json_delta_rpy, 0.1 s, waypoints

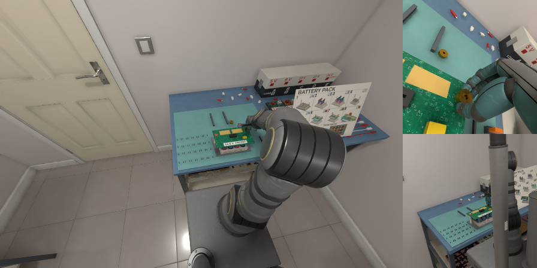R 414 -174 103, 0 0 -100, 93 -36 0, 16, tips 11 25 104, 17 55 106, 3 53 105. Base. Camera 13 145 652, 60 -11 -80, -18 -98 0

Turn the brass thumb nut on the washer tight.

{"arm": {"position": {"x": -0.2, "y": 1.2, "z": -2.2}, "rotation": {"roll": 0.1, "pitch": 0.3, "yaw": -13.6}, "grip": 0.01, "thumb": {"thumb_x": 5.5, "thumb_y": 15.7, "thumb_z": -4.9}, "index": {"index_x": -0.8, "index_y": -14.2, "index_z": -4.9}, "middle": {"middle_x": 0.5, "middle_y": -6.3, "middle_z": -2.2}}, "base": {"forward": -0.2, "left": 0.1, "turn_left": 0.0}}
